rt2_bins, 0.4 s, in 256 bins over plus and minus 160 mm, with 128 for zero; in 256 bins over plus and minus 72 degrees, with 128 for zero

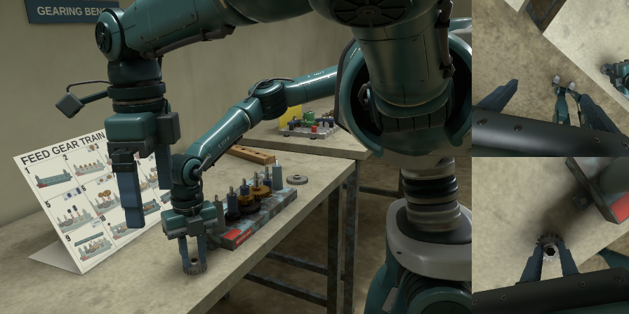R 451 129 27, -1 0 -100, -71 -70 1, 27. L 370 380 290, 0 0 -100, 19 -98 0, 110. Base. Camera 97 792 492, 32 -90 -30, -94 -32 -6

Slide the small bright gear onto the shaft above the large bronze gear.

0 128 128 187 128 128 128 255 128 128 128 128 128 128 0 128 128 128
